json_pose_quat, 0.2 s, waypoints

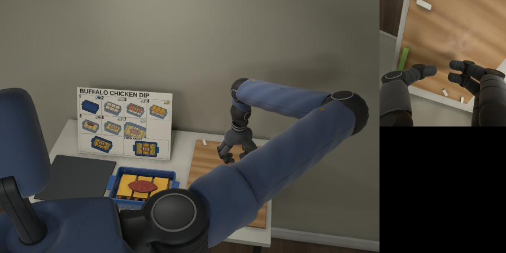R 657 -637 87, -1 0 -100, 9 100 0, 24, tips 0 -24 159, 15 23 160, -15 22 160. Camera -334 -163 1332, 69 -19 -70, -28 -96 -2
{"arm": {"position": [0.657, -0.637, 0.087], "rotation": [0.003, -0.046, -0.999, 0.000], "gripper": 0.024, "thumb": [0.000, -0.024, 0.159], "index": [0.015, 0.023, 0.160], "middle": [-0.015, 0.022, 0.160]}}

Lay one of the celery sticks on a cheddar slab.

{"arm": {"position": [0.658, -0.689, 0.085], "rotation": [-0.001, -0.124, -0.992, 0.000], "middle": [-0.015, 0.023, 0.160]}}
